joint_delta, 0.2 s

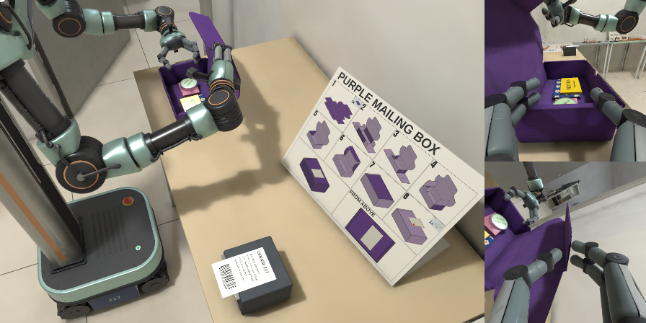R joints 10 20 95 101 -76 -56, 519 -119 1039, 24 97 -9, 32 1 95, 12, tips 0 -13 145, 12 17 146, -12 15 146. L joints 11 12 68 96 -93 -17, 463 106 889, 1 -99 -10, -99 0 -11, 73, tips 0 46 146, 12 -44 147, -12 -44 146. Torso joints 752. Base. Camera 284 -950 1623, 22 61 -76, 94 -35 -1

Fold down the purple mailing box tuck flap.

R517569466556486559514t500495500i500504500m500503500 L500496482496503482500t500501499i500500500m500501501 T499 B500500500
